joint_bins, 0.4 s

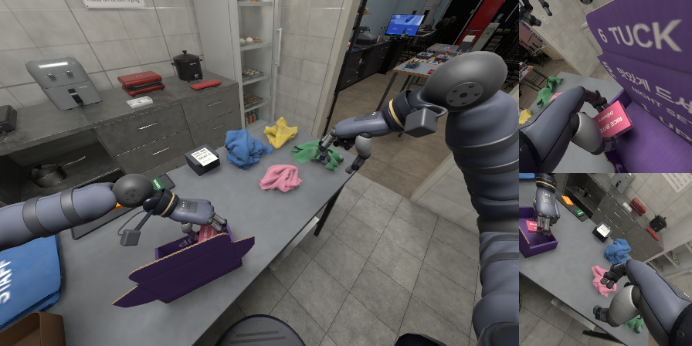R joints 61 54 -23 124 89 -98 14, 432 -214 1146, 0 0 -100, 71 71 0, 41, tips 15 19 124, 23 75 125, 6 75 125, -10 41 66, -21 39 59. L joints 77 64 -90 125 104 -48 -33, 371 126 947, -7 -10 -99, -8 99 -9, 50, tips 15 -14 124, 24 -79 125, 7 -80 125, -10 -43 56, -22 -42 51. Torso joints 703. Base. Camera 132 -5 1418, 71 -5 -70, -7 -100 0

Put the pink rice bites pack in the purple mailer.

128 128 128 128 128 128 128 109 128 128 128 128 128 128 128 128 128 128 128 128 128 128 128 112 126 121 125 114 141 123 93 128 128 128 128 128 128 128 128 128 128 128 128 128 128 128 128 128 128 128
